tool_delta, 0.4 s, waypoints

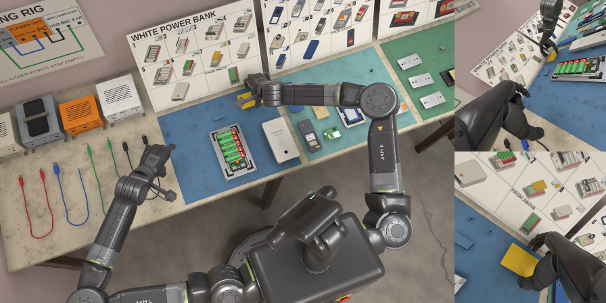R 80 1250 651, -1 100 1, -34 -1 94, 66, tips 15 8 124, 24 89 125, 6 89 125, -10 41 66, -21 39 59. L -200 1178 384, 9 97 24, -33 26 -91, 50, tips 15 -3 125, 16 -91 125, 7 -44 74, -10 -40 66, -22 -39 59. Base. Camera 1279, -1 94 33, 100 1 0

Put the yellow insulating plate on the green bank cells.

R500500516501500499501t500498500i500499500m500500500r500500500l500500501 L500500500500500501501t500500500m500500499r500500499l501500500 B500500500
